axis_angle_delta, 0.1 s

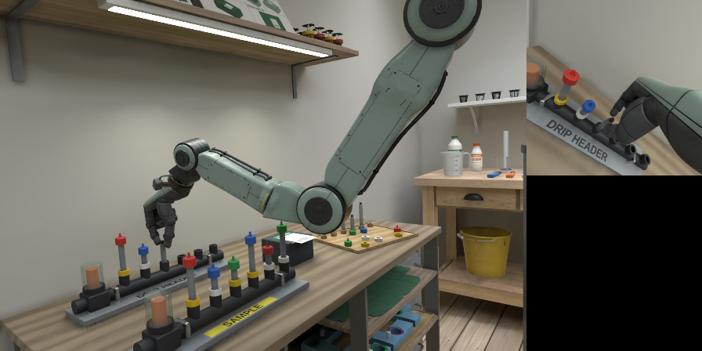R 758 -33 128, 4 -4 -100, 96 -28 5, 10, tips 21 36 148, 22 76 150, 8 53 78, -14 51 69. Base. Camera 102 762 378, 40 -91 -10, -92 -40 -6

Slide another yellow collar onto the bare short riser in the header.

position: -1.5 -1.6 3.8; rotation: 0.10 -0.16 -0.98 2.4; gripper: 1.7; thumb: -0.1 -0.5 0.0; index: -0.1 0.6 0.0; middle: 0.0 -0.2 0.8; ring: 0.0 -0.1 0.6
base: 0.0 0.0 0.0
